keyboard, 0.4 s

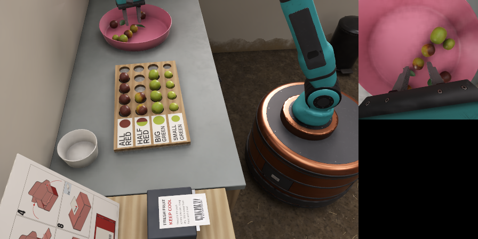R -197 661 1104, 0 100 0, -93 0 -38, 44. Camera 721, 0 77 64, 100 0 0

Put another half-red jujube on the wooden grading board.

> f22
